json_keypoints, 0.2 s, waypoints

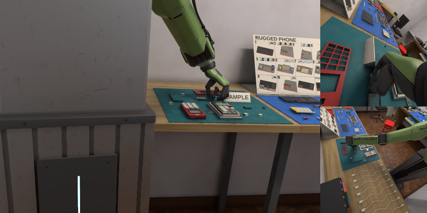R 446 -581 0, 0 11 -99, -55 -83 -9, 1, tips 18 34 106, 18 56 108, 6 44 69, -10 40 61. Base. Camera -638 17 355, 90 -30 -31, -29 -95 7
{"arm": {"points": [446.2, -594.1, 119.6, 451.5, -572.7, 1.2, 440.1, -589.7, -0.6], "thumb": [17.5, 34.4, 106.4], "index": [18.5, 56.1, 108.3], "middle": [6.0, 43.7, 69.0], "ring": [-10.2, 40.3, 60.7]}, "base": [0.0, 0.0, 0.000]}

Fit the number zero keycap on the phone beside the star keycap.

{"arm": {"points": [446.4, -594.2, 125.4, 451.3, -573.1, 6.9, 440.2, -589.7, 5.2], "thumb": [18.4, 39.1, 104.5], "index": [19.8, 52.1, 106.3], "middle": [6.0, 43.7, 66.9], "ring": [-10.2, 41.3, 58.5]}}
